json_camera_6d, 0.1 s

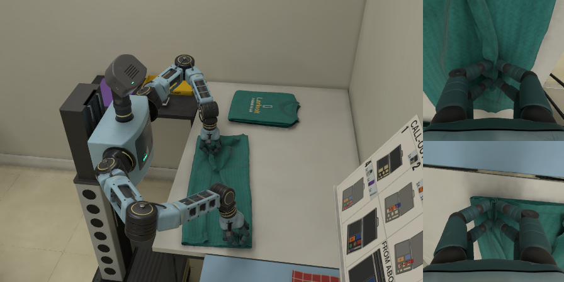R 97 351 1579, 28 78 56, -96 18 23, 2, tips 19 -10 129, 19 9 128, -19 8 129, -19 -8 129. L -3 46 1966, 3 79 61, -100 -2 7, 0, tips 19 8 128, 19 -8 129, -19 -8 129, -19 8 129. Base. Camera 1270, -3 -79 -61
{"right": {"position": [0.097, 0.351, 1.579], "rotation": [-0.074, 0.595, -0.801, -0.957, 0.184, 0.226], "gripper": 0.002, "thumb": [0.019, -0.010, 0.129], "index": [0.019, 0.009, 0.128], "middle": [-0.019, 0.008, 0.129], "ring": [-0.019, -0.008, 0.129]}, "left": {"position": [-0.003, 0.046, 1.966], "rotation": [-0.069, 0.610, -0.790, -0.997, -0.020, 0.072], "gripper": 0.000, "thumb": [0.019, 0.008, 0.128], "index": [0.019, -0.008, 0.129], "middle": [-0.019, -0.008, 0.129], "ring": [-0.019, 0.008, 0.129]}, "base": [0.000, 0.000, 0.000]}

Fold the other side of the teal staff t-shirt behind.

{"right": {"position": [0.097, 0.351, 1.580], "rotation": [-0.074, 0.595, -0.801, -0.956, 0.185, 0.226], "gripper": 0.000, "thumb": [0.019, 0.012, 0.116], "index": [0.019, -0.022, 0.108], "middle": [-0.019, -0.023, 0.107], "ring": [-0.019, 0.023, 0.107]}, "left": {"position": [-0.003, 0.048, 1.967], "rotation": [-0.069, 0.609, -0.790, -0.997, -0.020, 0.072], "gripper": 0.000, "thumb": [0.019, -0.012, 0.116], "index": [0.019, 0.023, 0.106], "middle": [-0.019, 0.023, 0.107], "ring": [-0.019, -0.022, 0.107]}, "base": [0.000, 0.000, 0.000]}
